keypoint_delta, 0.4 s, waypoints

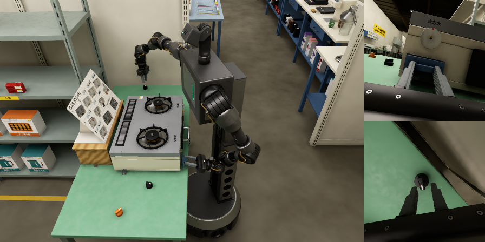R -361 1194 1931, 0 100 0, 54 0 84, 28. L -16 1225 1055, -93 -36 -2, -2 -1 100, 39. Base. Camera 2120, -2 65 76, 100 4 0

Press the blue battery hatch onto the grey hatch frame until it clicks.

L498497501498508460497507537 B500500500
